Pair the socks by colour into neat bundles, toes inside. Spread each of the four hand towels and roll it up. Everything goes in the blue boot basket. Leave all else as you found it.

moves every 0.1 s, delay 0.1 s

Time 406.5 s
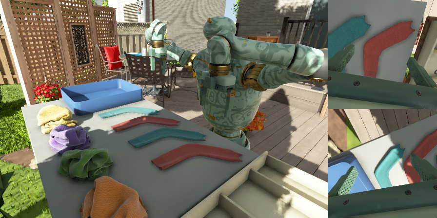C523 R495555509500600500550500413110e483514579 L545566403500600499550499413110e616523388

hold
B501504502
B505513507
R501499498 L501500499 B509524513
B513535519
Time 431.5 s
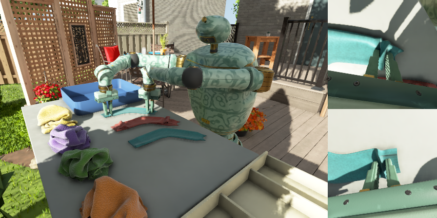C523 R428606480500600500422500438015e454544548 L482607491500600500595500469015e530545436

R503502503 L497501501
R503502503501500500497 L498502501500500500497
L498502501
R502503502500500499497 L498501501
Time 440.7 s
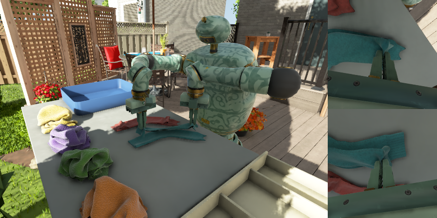C523 R480593419500600500422501437004e478539492 L531594430500600500595500468004e585535379

R500500501
hold
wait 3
R497501497500500501500 L496502497
R493503494 L491504493
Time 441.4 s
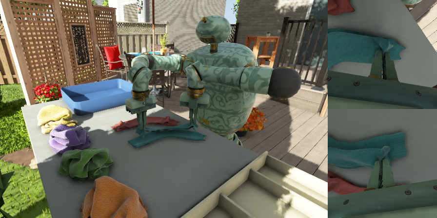C523 R480593419500600500422500437004e479539491 L531594429500600500595500468004e585535379

R492505492 L489505492
R493505492 L490505493
R499507496 L497508497
R505510501 L504511501
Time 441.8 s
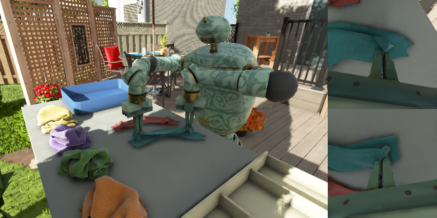C523 R477596416500600500422500438004e482541488 L527597426500600500595500468004e583537379

R507512503 L507512502
R507512503 L508512502
R507510502 L507510502e503511498
R505508501 L505508502
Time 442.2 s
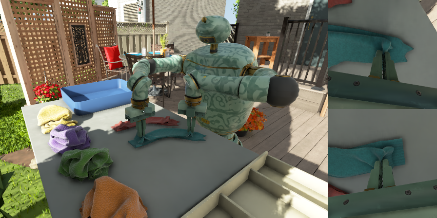C523 R480602417500600500422500438004e480544489 L530603427500600500595500468004e585541378

R504508501 L504508502
R504508501500500500510 L504507501500499500505
R501504500500500500505 L504504500
R499500499 L504501500500500500508
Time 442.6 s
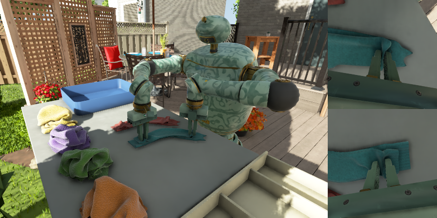C523 R481605417500600500422500437008e480545489 L532606427500600500595500469008e586544378

R498499498500500500509 L504500500
R498500498500500500517 L504500499500500500508
R498500498 L504499499
R497499498500500500508 L504499499500500500509
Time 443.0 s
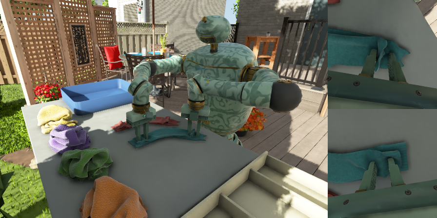C523 R480605416500600500422500437025e481546488 L533606427500600500595500469025e587544377

R497499499 L504499499
R498499499 L504500499
R499499499
hold
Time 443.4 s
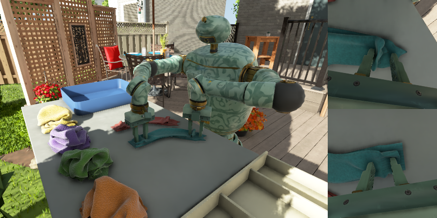C523 R479605415500600501422500438033e483546487 L534606426500600500595500469034e589544377

L500499501
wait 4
L500500501
hold
hold
hold
R500488500 L501498500500500500506
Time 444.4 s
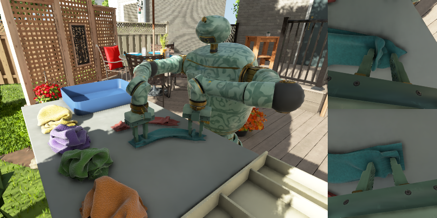C523 R479605415500600501422500438033e483546487 L534606426500600500595500469034e588544377

R500475500 L502497500500500500512
R501470500 L503497500
R500472503 L503498500
R494476516500503500500
